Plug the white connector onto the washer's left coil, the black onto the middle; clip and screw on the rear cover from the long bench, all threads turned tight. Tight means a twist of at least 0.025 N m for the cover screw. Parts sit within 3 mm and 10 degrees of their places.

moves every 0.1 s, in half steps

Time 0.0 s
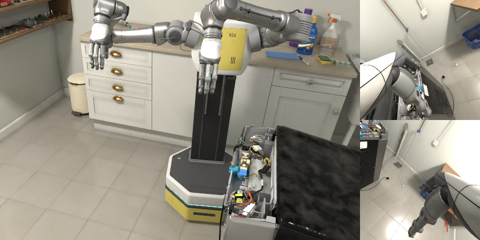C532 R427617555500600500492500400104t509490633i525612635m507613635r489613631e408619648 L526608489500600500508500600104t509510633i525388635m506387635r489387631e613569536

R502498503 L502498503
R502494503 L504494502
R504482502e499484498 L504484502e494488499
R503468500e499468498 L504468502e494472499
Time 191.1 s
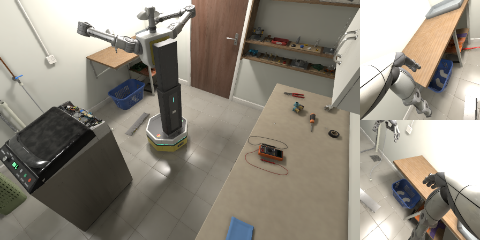C543 R415682818500600500403500526104t507473626i525630624m507630624r489630620e527622798 L314701759501600500534500406104t509510633i526390636m507387635r490456572e297616657

R501526498e495530504 L501528498e502530504
R501534496e495538504 L501534496e500538503
R501540496e495544504 L501538496e500542503
R501546496e495548504 L500546497e499548504
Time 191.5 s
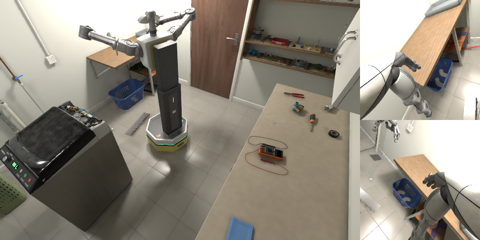C543 R415689818500600500403500526104t507473626i525630624m507630624r489630620e527629798 L314709759501600500534500406104t509510633i526390636m507387635r490456572e297623657

R501550498e494550505 L501552498e498552506
R501554498e494548505 L501554498e497554508
R500548497e495546504 L500548497e498550506
R500542497e495544504 L500542497e499546504
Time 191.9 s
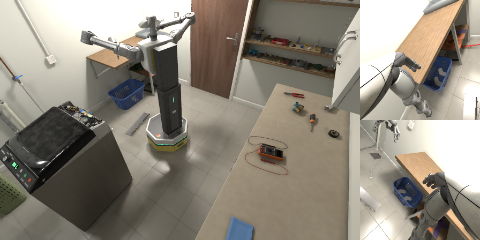C543 R415700818500600500403500526104t507473626i525630624m507630624r489630620e527639798 L314720759501600500534500406104t509510633i526390636m507387635r490456572e296634657

R501538496e495544504 L501538496e500542503
R502538497e495542504 L502538497e500542503
R501540498e495544504 L501540498e499544504
R500538497e495544504 L501540498e501542506
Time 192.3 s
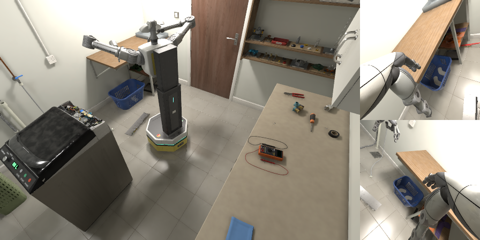C543 R415709818500600500403500526104t507473626i525630624m507630624r489630620e527648798 L314729759501600500534500406104t509510633i526390636m507387635r490456572e296643657

R500540497e495544504 L500540497e500542503
R500540497e496544502 L500540497e500542503
R501542498e495544504 L500542497e499546504
R501540498e495542504 L501540498e499544504
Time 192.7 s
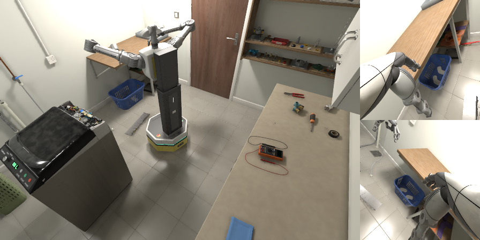C543 R415718818500600500403500526104t507473626i525630624m507630624r489630620e527657798 L314738759501600500534500406104t509510633i526390636m507387635r490456572e296652657

R501540498e495542504 L501540498e499542504
R500538497e495542504 L501538498e500542503
R501542496e495544504 L500542497e499544504
R501538496e496542502 L500538497e500542503
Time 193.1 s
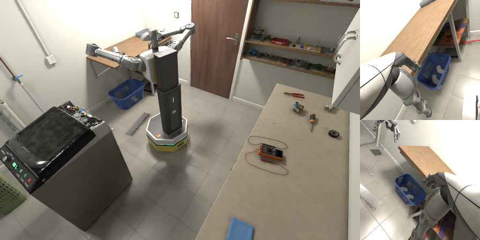C543 R415727818500600500403500526104t507473626i525630624m507630624r489630620e527666798 L314747759501600500534500406104t509510633i526390636m507387635r490456572e296661657

R501540498e496544502 L500540497e500544503
R501544498e495548504 L501544498e499548504
R500542497e495546504 L501544498e499546504
R500540497e495544504 L501540498e500542503
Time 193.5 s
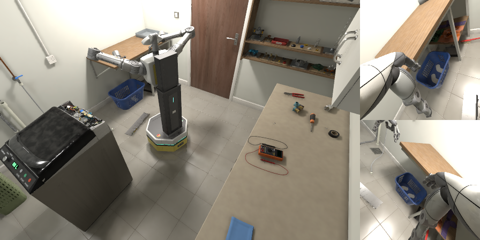C543 R415736818500600500403500526104t507473626i525630624m507630624r489630620e527675798 L314756759501600500534500406104t509510633i526390636m507387635r490456572e296670657

R501542498e496544502 L501542496e500544503
R501540498e496544502 L501542496e500544503
R500540497e496546502 L501542498e499546504
R500542497e495546504 L500542500e499546504
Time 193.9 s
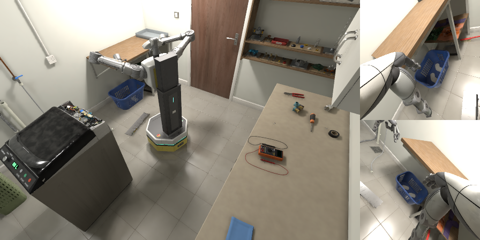C543 R415745818500600500403500526104t507473626i525630624m507630624r489630620e527684798 L314765759501600500534500406104t509510633i526390636m507387635r490456572e296679657

R501544498e495546504 L500544497e499546504
R501540498e496542502 L500540497e500542503
R500540497e496544502 L501542498e499544504
R500542497e496546502 L501542498e499546504
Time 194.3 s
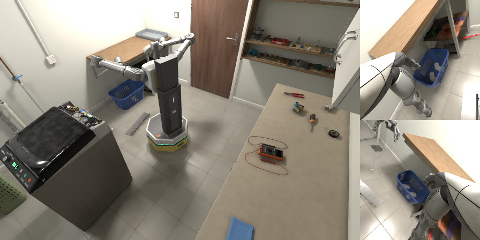C543 R415755818500600500403500526104t507473626i525630624m507630624r489630620e527694798 L314775759501600500534500406104t509510633i526390636m507387635r490456572e296688657

R500542497e496546502 L501542498e500546503
R501544498e498548503 L500544497e500548503
R501544498e498548503 L500544497e500546503
R501542498e496546502 L501542498e500546503
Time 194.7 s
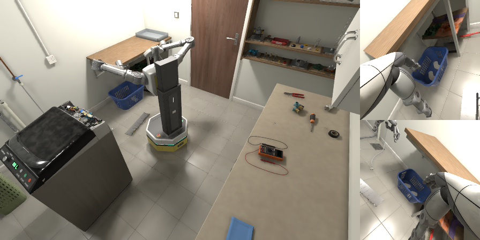C543 R415764818500600500403500526104t507473626i525630624m507630624r489630620e527703798 L314784759501600500534500406104t509510633i526390636m507387635r490456572e296698657

R500544497e496546502 L501544498e499548504
R500542497e496546502 L501544498e499546504
R500540497e496544502 L500540497e500544503
R501536498e496544502 L500536497e502540501
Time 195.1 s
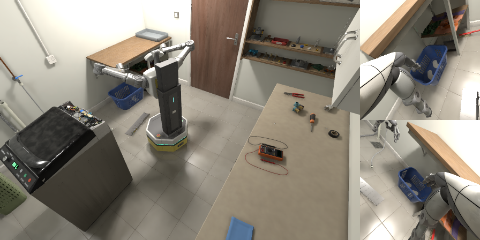C543 R415774818500600500403500526104t507473626i525630624m507630624r489630620e526713798 L314793759501600500534500406104t509510633i526390636m507387635r490456572e296707657

R501528498e497540500 L501530498e502534501
R501520498e496530502 L501522498e500526503
R500514497e496520502 L501514498e500518503
R500510497 L500508497
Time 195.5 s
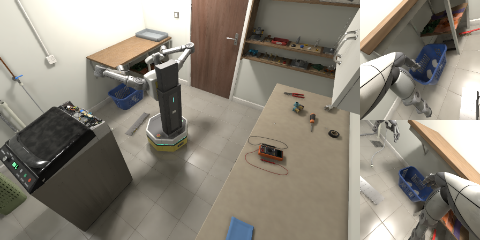C543 R415779818500600500403500526104t507473626i525630624m507630624r489630620e527719798 L314799759501600500534500406104t509510633i526390636m507387635r490456572e297713657

hold
R501500498
hold
hold
hold
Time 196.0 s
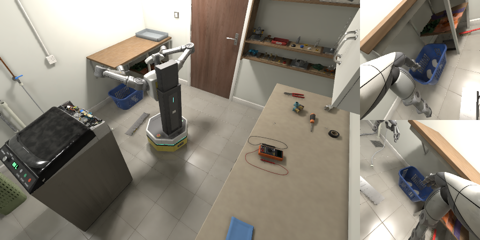C543 R415779818500600500403500526104t507473626i525630624m507630624r489630620e527719798 L314799759501600500534500406104t509510633i526390636m507387635r490456572e297713657

R501502498 L501504498
R500508497e496512502 L501510498e499512504
R500518497e496522502 L500518500e500522503
R500526497e496530502 L500526500e500530503
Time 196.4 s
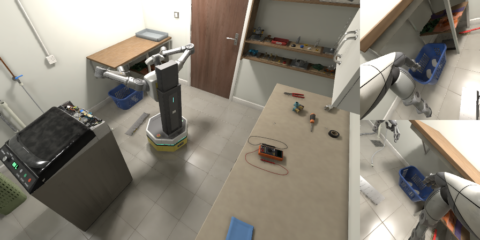C543 R415782818500600500403500526104t507473626i525630624m507630624r489630620e527722798 L314802759501600500534500406104t509510633i526390636m507387635r490456572e297716657

R501534498e498536503 L501532498e500536503
R501542498e498542503 L501542498e498544503
R501548498e496546505 L500550497e496550505
R498546499e496544505 L500548497e496548505
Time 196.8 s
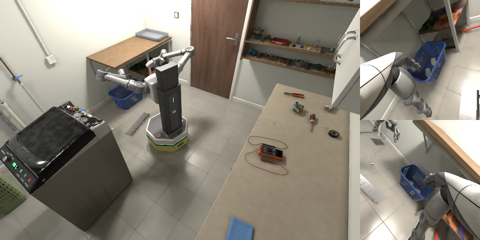C543 R415792818500600500403500526104t507473626i525630624m507630624r489630620e527730798 L314812759501600500534500406104t509510633i526390636m507387635r490456572e296724657

R500542497e495540504 L501542498e499542504
R501538498e496540502 L501538498e500540503
R501538498e497542500 L501538498e500542503
R501540498e496544502 L501540498e500544503
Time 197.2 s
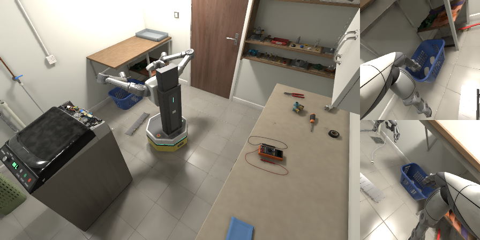C543 R415801818500600500403500526104t507473626i525630624m507630624r489630620e526738798 L314821759501600500534500406104t509510633i526390636m507387635r490456572e296733657

R501542498e496546502 L500542500e500546503
R501542498e498546503 L498542499e500546503
R500540497e496544502 L500542497e500544503
R500540497e496544502 L501542498e500544503
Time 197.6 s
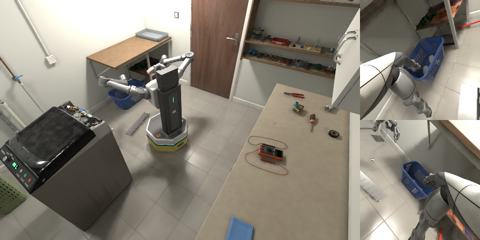C543 R415810818500600500403500526104t507473626i525630624m507630624r489630620e527748798 L314830759501600500534500406104t509510633i526390636m507387635r490456572e296742657

R501544498e496546502 L501544498e500548503
R500546500e498548503 L501546498e499550502
R500544500e496548505 L500544497e499548502
R500540497e498544503 L498540499e500544503
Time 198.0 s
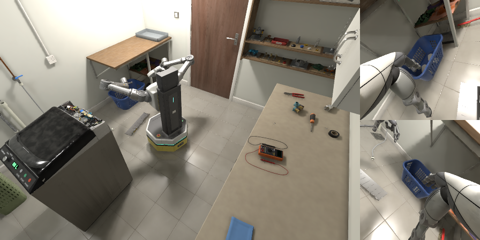C543 R415820818500600500403500526104t507473626i525630624m507630624r489630620e526758798 L314840759501600500534500406104t509510633i526390636m507387635r490456572e296752657

R500542497e496544502 L500542500e500544503
R501542498e496546502 L501544498e500546503
R501544498e498546503 L501544498e500546503
R501540498e498544503 L501540498e500544503
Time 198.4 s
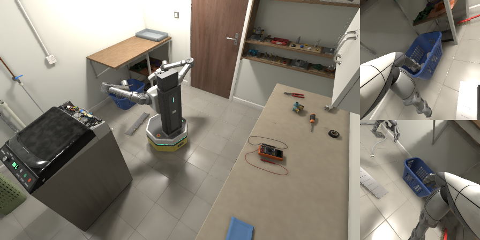C543 R415829818500600500403500526104t507473626i525630624m507630624r489630620e527767798 L314849759501600500534500406104t509510633i526390636m507387635r490456572e296761657

R498540499e496542502 L501540498e500542503
R500542500e496544502 L500542500e500544503
R501542498e498546503 L498542499e500546503
R501540498e499544502 L500540497e499544502
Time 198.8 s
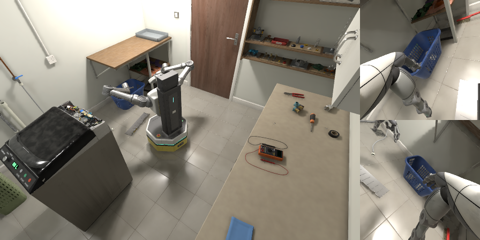C543 R415838818500600500403500526104t507473626i525630624m507630624r489630620e526776798 L314858759501600500534500406104t509510633i526390636m507387635r490456572e296771657

R501538498e496542502 L501538498e499542502
R498536499e496540502 L500538500e500542503
R500536500e496542502 L500538500e500542503
R501534498e497542500 L501534498e502538501
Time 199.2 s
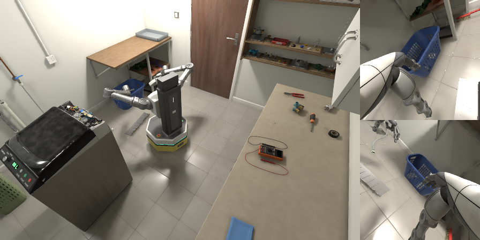C543 R415846818500600500403500526104t507473626i525630624m507630624r489630620e526785798 L314867759501600500534500406104t509510633i526390636m507387635r490456572e296779657

R501528498e497536500 L501526498e503532500
R500516497e497524500 L500516497e502522501
R500508497e499512502 L500508497
R501502498 L500502500
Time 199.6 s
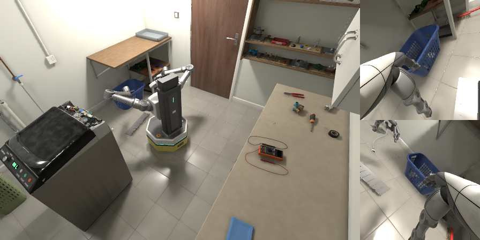C543 R415850818500600500403500526104t507473626i525630624m507630624r489630620e527790798 L314870759501600500534500406104t509510633i526390636m507387635r490456572e297784657

hold
hold
Lt500498500m500501500
L500506497496504502500t501494501i500502500m500504500
L500514497492510504500t501491501i500505500m500507500
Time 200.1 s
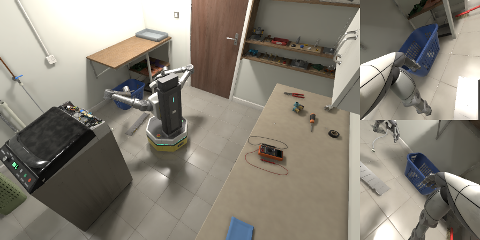C543 R415850818500600500403500526104t507473626i525630624m507630624r489630620e527790798 L314871759500600498532498405099t509506634i525393636m507390635r490456572e297784657

L497526498487516508500t502489500i500508499m500510500
L495538496485522511500t502489500i500505498m500511500
L496542495481526513500t502490500i500503498m500511500
L496544495479528512500t502490500i500503499m500511500
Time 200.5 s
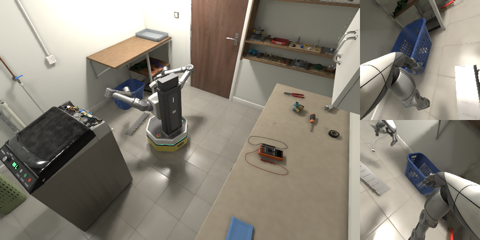C543 R415850818500600500403500526104t507473626i525630624m507630624r489630620e527790798 L313879758491599486517488402075t511493634i525400635m507403635r490456572e298783664

L501544496479528512500t502490500i500507500m500511500e515490553
L499544494479528512500t502489500i500510500m500511500
L502542494480530510500t502490500i500511500m500511500
L503542492480532507500t500497500i500511500m500505500
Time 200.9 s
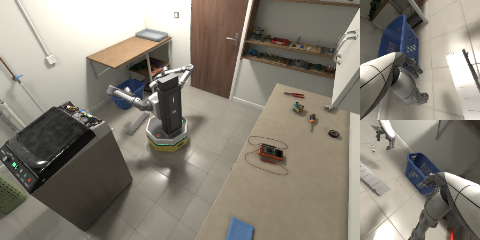C543 R415850818500600500403500526104t507473626i525630624m507630624r489630620e527790798 L313888756479594475497473404050t514480634i525412635m507417635r490456572e301781674

L505542494480532507500t500499500i500511500m500505500e509516541
L506540495481532506500t500498500i500505500m500503500e506524539
L508542493480530503500i500504500e511520543
L509538491482530504500t500497500i500502500m500502500r500500499
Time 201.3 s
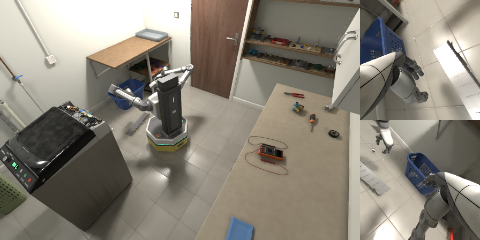C543 R415850818500600500403500526104t507473626i525630624m507630624r489630620e527790798 L313897755469589467477459412042t514479634i525420635m507421635r490456572e303784683

L511536491483532503500t501484497i500510499m500508498r500500497
L513536492483534500500t500499500i500501500m501500500r499500500
L515538493482534497500m500498500r500500501
L515538493484534498500
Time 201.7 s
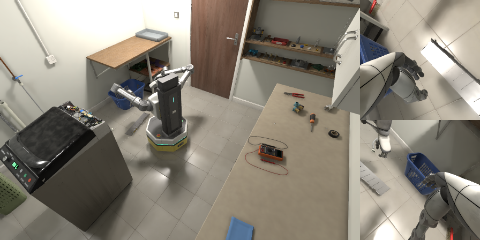C543 R415850818500600500403500526104t507473626i525630624m507630624r489630620e527790798 L316905753461585465456449426037t514476634i525422635m507422635r489456571e307787691

L518536493484534498500
L520536493485534497500
L523534492485534494500
L523534492486534492500
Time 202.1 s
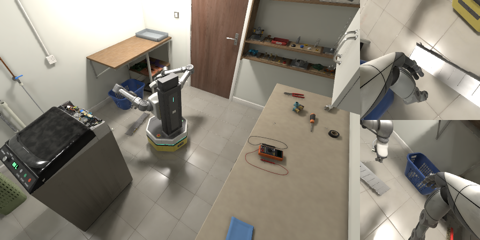C543 R415850818500600500403500526104t507473626i525630624m507630624r489630620e527790798 L320913752455582466438443446040t514477634i525421635m507421635r490456572e309793698

L525532493487536491500
L525534493489536492500e508538526
L526534494490534490500
L529532494489534487500
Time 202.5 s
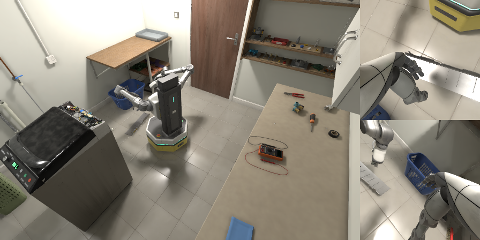C543 R415850818500600500403500526104t507473626i525630624m507630624r489630620e527790798 L325920751452583471423445469040t514477634i525421635m507421635r490456572e310800702

L532532494491534486500
L535530493491534486500
L535530493492534484500
L534528495493532485500
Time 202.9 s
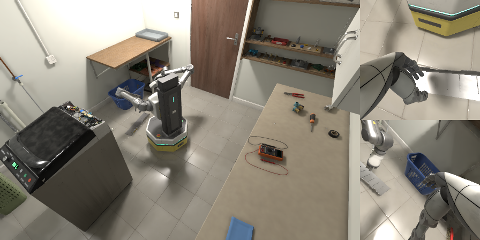C543 R415850818500600500403500526104t507473626i525630624m507630624r489630620e527790798 L333927750455586477412453493040t514477634i525421635m507421635r490456572e310810705

L535530493495532484500e508542513
L539528494495532484500e509542514
L542526493494532481500e509544511
L545526493497532478500
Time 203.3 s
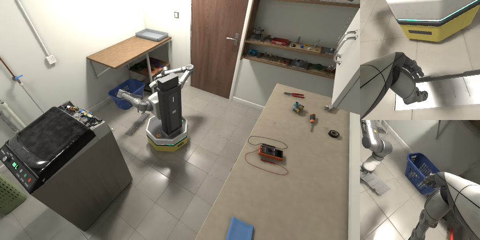C543 R415850818500600500403500526104t507473626i525630624m507630624r489630620e527790798 L341933749462591483408465516040t514477634i525421635m507421635r490456572e312818707

L545528493498532479500
L545526493498530479500
L539530494497528480500
L530540492497524483500
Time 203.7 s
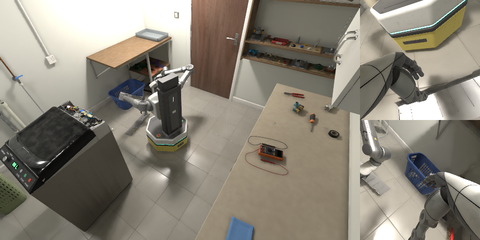C543 R415850818500600500403500526104t507473626i525630624m507630624r489630620e527790798 L351940748473596489409479537040t514477634i525421635m507421635r490456572e313828708

L513558492498516489500e515558503
L496570492500508493500e514560501
L490562493e513550499
L491542496
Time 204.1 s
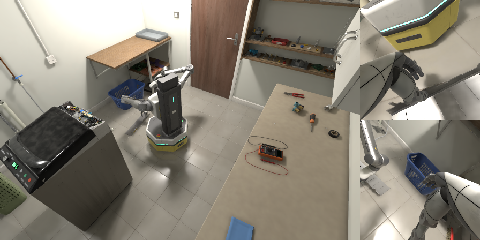C543 R415850818500600500403500526104t507473626i525630624m507630624r489630620e527790798 L351953747478597489411484542040t514477634i525421635m507421635r490456572e316840709

L495520496
hold
hold
L500498500
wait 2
L500498500
L500498503
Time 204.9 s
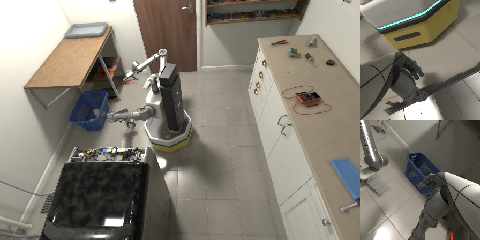C551 R316873714500600500404500471104t507473626i525630624m507630624r489630620e421813756 L299978619486597479402483488040t514477634i525421635m507421635r490456572e291865569

hold
hold
hold
L500506496
L500516494
